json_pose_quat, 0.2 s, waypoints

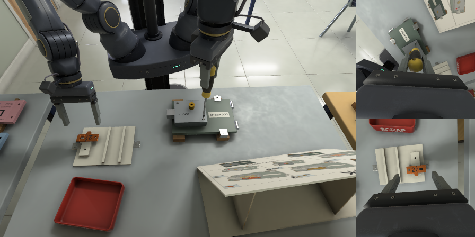R 449 -322 82, 40 -10 -91, -26 -97 0, 88. L 535 46 236, 2 2 -100, 65 -76 0, 33. Base. Camera 870 -126 582, -56 15 -82, 28 96 -2
{"right": {"position": [0.449, -0.322, 0.082], "rotation": [0.026, 0.969, -0.127, 0.208], "gripper": 0.088}, "left": {"position": [0.535, 0.046, 0.236], "rotation": [0.006, -0.938, -0.347, -0.012], "gripper": 0.033}, "base": [0.000, 0.000, 0.000]}

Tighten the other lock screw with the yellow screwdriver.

{"left": {"position": [0.536, 0.046, 0.236], "rotation": [0.010, -0.815, -0.579, -0.010], "gripper": 0.024}}
